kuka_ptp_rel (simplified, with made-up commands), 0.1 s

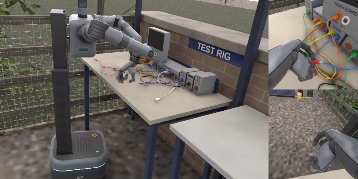R joints 84 110 -104 120 -86 102 45, 280 -436 990, 4 -47 -88, -97 19 -15, 18, tips 17 23 108, 26 71 109, 6 44 75, -13 40 67. L joints 77 49 -83 108 -124 96 4, 512 101 924, 50 -20 -84, 7 -96 27, 0, tips 15 -35 108, 25 -55 109, 6 -44 64, -14 -43 57. Torso joints 676. Base. Camera -25 -1766 1568, 24 88 -41, 97 -23 7

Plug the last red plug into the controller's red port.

R: PTP_REL {A1 -0.02, A2 0.02, A3 -0.02, A4 -0.04, A5 -0.02, A6 -0.03, A7 -0.08}
R: GRIP(18.4)
L: PTP_REL {A1 -0.02, A2 -3.24, A3 1.22, A4 -6.09, A5 1.53, A6 1.19, A7 1.55}
L: GRIP(0.1)
